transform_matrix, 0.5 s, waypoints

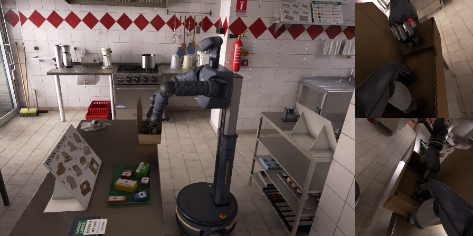R 453 -144 923, 2 10 -99, 21 97 10, 34, tips 16 24 123, 21 72 125, 4 74 124, -13 75 122, -27 77 109. L 481 16 897, 1 0 -100, -40 91 0, 51, tips 15 -14 124, 21 -80 125, 4 -80 125, -13 -81 121, -27 -83 110. Base. Camera 537 1677 1740, -14 -92 -38, -99 13 3
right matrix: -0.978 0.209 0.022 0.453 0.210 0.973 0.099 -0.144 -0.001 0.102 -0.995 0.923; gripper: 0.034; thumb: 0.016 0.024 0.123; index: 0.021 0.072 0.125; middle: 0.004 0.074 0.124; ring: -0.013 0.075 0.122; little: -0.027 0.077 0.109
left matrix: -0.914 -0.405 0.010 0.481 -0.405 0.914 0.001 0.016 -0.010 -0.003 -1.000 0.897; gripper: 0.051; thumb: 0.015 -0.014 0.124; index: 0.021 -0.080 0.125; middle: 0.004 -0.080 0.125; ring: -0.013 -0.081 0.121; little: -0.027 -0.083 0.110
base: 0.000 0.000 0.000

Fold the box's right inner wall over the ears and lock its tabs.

right matrix: -0.984 0.177 -0.001 0.456 0.177 0.984 0.007 -0.148 0.002 0.007 -1.000 0.912; gripper: 0.006; thumb: 0.016 0.047 0.117; index: 0.021 0.060 0.122; middle: 0.004 0.065 0.123; ring: -0.013 0.068 0.122; little: -0.027 0.070 0.109
left matrix: -0.915 -0.404 0.002 0.480 -0.404 0.915 0.001 0.017 -0.002 0.000 -1.000 0.886; gripper: 0.050; thumb: 0.018 -0.017 0.124; index: 0.021 -0.083 0.125; middle: 0.003 -0.080 0.126
base: 0.000 0.000 0.001
